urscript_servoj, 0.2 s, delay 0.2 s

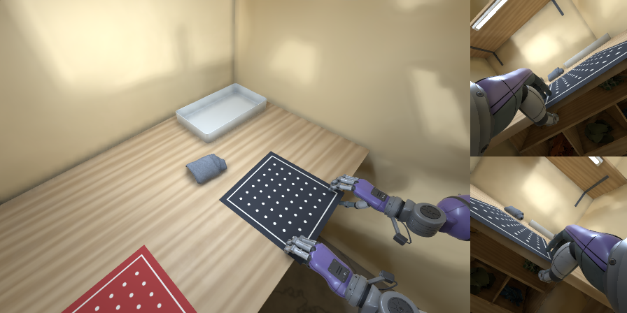R joints 13 42 -46 119 -65 -41 92, 401 -107 -3, 63 14 -76, 74 16 65, 46, tips 15 16 124, 21 78 126, 4 78 125, -12 78 121. L joints 0 29 -44 121 -77 -63 90, 347 137 -3, 63 14 -77, -75 -16 -64, 46, tips 15 -17 124, 21 -77 126, 4 -77 125, -13 -78 121. Torso joints 440. Base. Camera 280 409 596, 56 -41 -72, -57 -82 2
servoj([0.2339, 0.7284, -0.8097, 2.0706, -1.1306, -0.7083, 1.5996]) # right
rq_move(132) # right
set_thumb([0.015, 0.016, 0.124]) # right
set_index([0.021, 0.078, 0.126]) # right
set_middle([0.004, 0.078, 0.125]) # right
set_ring([-0.012, 0.078, 0.121]) # right
servoj([0.0075, 0.5097, -0.7693, 2.1153, -1.3388, -1.0928, 1.5732]) # left
rq_move(134) # left
set_thumb([0.015, -0.017, 0.124]) # left
set_index([0.021, -0.077, 0.126]) # left
set_middle([0.004, -0.077, 0.125]) # left
set_ring([-0.013, -0.078, 0.121]) # left
set_torso([0.440])
set_base([0.000, 0.000, 0.0000])

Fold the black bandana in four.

servoj([0.2371, 0.7349, -0.8074, 2.0895, -1.1063, -0.7146, 1.5773]) # right
rq_move(173) # right
set_thumb([0.015, 0.022, 0.124]) # right
set_index([0.021, 0.067, 0.126]) # right
set_middle([0.004, 0.069, 0.125]) # right
set_ring([-0.012, 0.070, 0.121]) # right
servoj([0.0073, 0.5129, -0.7658, 2.1364, -1.3254, -1.0947, 1.5531]) # left
rq_move(177) # left
set_thumb([0.015, -0.024, 0.124]) # left
set_index([0.021, -0.067, 0.126]) # left
set_middle([0.004, -0.069, 0.125]) # left
set_ring([-0.013, -0.071, 0.121]) # left
set_base([0.000, 0.000, 0.0001])
